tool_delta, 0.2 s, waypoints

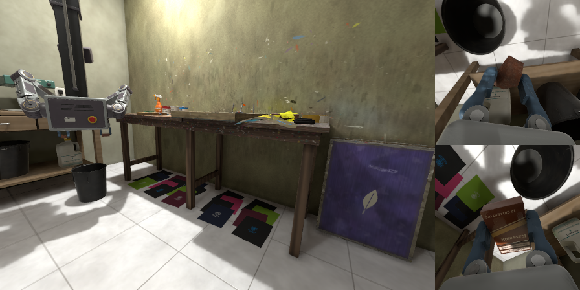R -961 217 1436, 0 100 0, -82 0 -57, 53. L -1184 218 1283, 0 100 0, -83 0 -56, 31. Base. Camera 770, 1 20 98, 100 -3 0

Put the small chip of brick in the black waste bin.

R499500528500500500497 L500500527500500500470
